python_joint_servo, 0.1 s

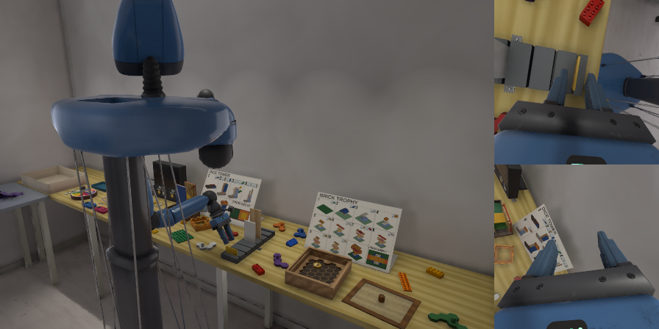R joints -41 74 61 -14 -83 133, 704 257 635, 74 32 -59, 67 -27 69, 70. L joints -18 2 99 30 -91 109, 421 -14 99, -3 -52 -86, -100 5 1, 32. Torso joints 747. Base. Camera -778 -876 881, 82 51 -26, 53 -85 -1
right.servo_j([-0.718, 1.299, 1.060, -0.250, -1.452, 2.330])
right.gripper.move(0.070)
left.servo_j([-0.318, 0.029, 1.723, 0.523, -1.596, 1.896])
left.gripper.move(0.032)
torso.move(0.747)
base.move(0.000, 0.000, 0.000)

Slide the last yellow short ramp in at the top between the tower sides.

left.servo_j([-0.337, 0.031, 1.681, 0.520, -1.551, 1.887])
